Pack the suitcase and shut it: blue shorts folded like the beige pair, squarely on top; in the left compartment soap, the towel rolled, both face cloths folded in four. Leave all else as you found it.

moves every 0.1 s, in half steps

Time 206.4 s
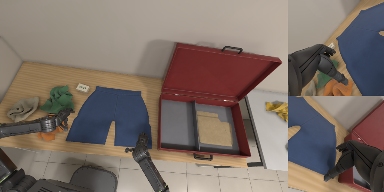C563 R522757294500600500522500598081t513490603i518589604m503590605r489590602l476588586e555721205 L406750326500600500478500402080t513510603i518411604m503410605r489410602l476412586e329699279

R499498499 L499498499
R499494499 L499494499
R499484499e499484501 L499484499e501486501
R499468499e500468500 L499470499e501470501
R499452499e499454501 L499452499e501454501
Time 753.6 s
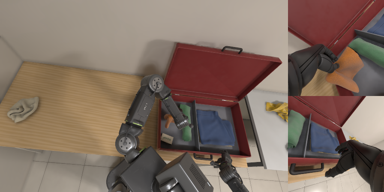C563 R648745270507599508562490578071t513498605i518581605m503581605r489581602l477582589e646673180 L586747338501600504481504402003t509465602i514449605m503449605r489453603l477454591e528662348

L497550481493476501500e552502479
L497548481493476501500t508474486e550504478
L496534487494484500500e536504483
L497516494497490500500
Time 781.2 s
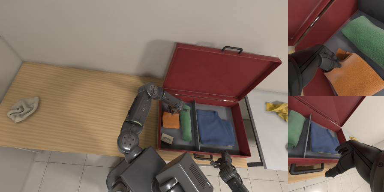C563 R648745270507599508562490578071t513498605i518581605m503581605r489581602l477582589e646673180 L590780356498593462494462408000t513467606i518454607m501457606r489462602l477460592e526688351

L496466484507500499500
L496472487507500499500
L496482493
L496492496
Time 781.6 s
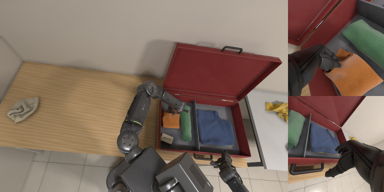C563 R648745270507599508562490578071t513498605i518581605m503581605r489581602l477582589e646673180 L590776355498594466494466406000t513467606i518454607m501457606r489462602l477460592e525685351

hold
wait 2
L496490490504500502500
L497482481508500500500
L497476476511500500500
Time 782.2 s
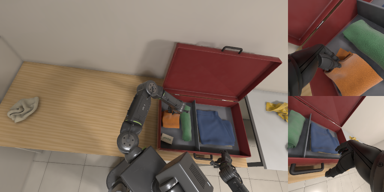C563 R648745270507599508562490578071t513498605i518581605m503581605r489581602l477582589e646673180 L589775354498595467494467406000t513466606i518454607m501457606r489462602l477460592e525684351

L495476474513500499500
L497476473513500499500
L497476473513500499500
L497474473511500500500
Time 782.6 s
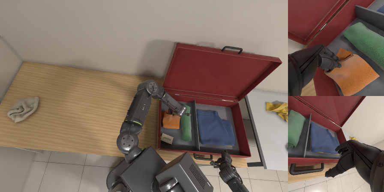C563 R648745270507599508562490578071t513498605i518581605m503581605r489581602l477582589e646673180 L589771350499597474494474404000t513466606i518454607m501457606r489462602l477460592e525681351

L494476473510500499500
L496476472510500499500
L496478472513500499500
L496480469513500499500
